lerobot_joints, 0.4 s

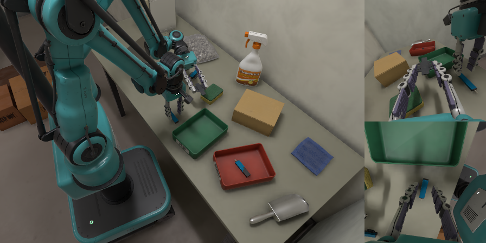R joints -22 17 151 0 90 103, 370 -43 807, 0 0 -100, -99 -15 0, 38. L joints 8 48 160 75 98 88, 498 -2 870, -1 -97 -26, -100 1 0, 40. Torso joints 63. Camera 160 -622 1583, 23 54 -81, 92 -40 -1
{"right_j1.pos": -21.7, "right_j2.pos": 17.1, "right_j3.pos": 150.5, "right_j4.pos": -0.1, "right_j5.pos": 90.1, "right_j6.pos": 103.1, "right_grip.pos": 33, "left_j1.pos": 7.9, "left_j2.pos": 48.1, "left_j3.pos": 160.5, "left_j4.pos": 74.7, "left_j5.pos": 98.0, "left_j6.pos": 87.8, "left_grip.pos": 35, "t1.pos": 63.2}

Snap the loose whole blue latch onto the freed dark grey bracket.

{"right_j1.pos": -21.7, "right_j2.pos": 21.2, "right_j3.pos": 155.0, "right_j4.pos": 0.0, "right_j5.pos": 90.1, "right_j6.pos": 103.0, "right_grip.pos": 33, "left_j1.pos": 7.9, "left_j2.pos": 48.1, "left_j3.pos": 160.5, "left_j4.pos": 74.7, "left_j5.pos": 98.0, "left_j6.pos": 87.8, "left_grip.pos": 26, "t1.pos": 63.2}
